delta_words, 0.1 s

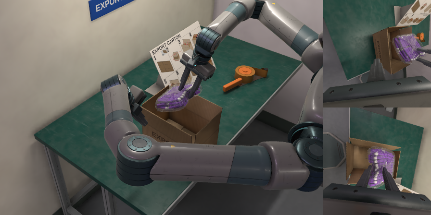R 100 892 1163, -25 96 10, -72 -26 65, 42. L -67 915 1004, 31 88 36, 58 -47 66, 0. Base. Camera 1204, 0 64 77, 100 0 0

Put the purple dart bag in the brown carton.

R right 1 down 50 tipaway 0 close 2 L right 0 tipaway 0 open 1 B500500500
